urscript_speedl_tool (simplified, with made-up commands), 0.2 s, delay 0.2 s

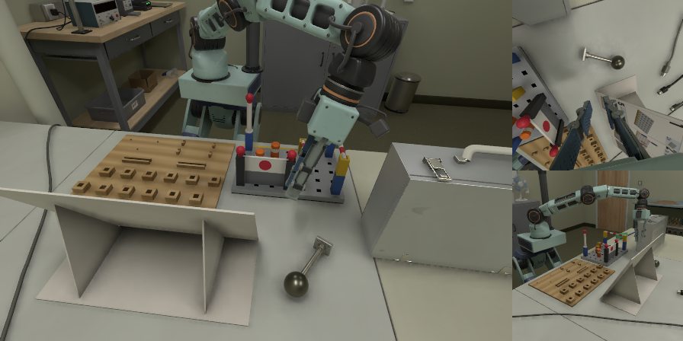R 86 348 391, -30 95 -11, -14 -15 -98, 28. Base. Camera 533, 2 63 78, 100 -3 0

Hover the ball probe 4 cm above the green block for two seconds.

speedl(in_tool([0.033, 0.022, 0.038, -0.39, -0.12, -0.87]), a=5)
rq_move(203)
set_base([0.000, 0.000, 0.00])
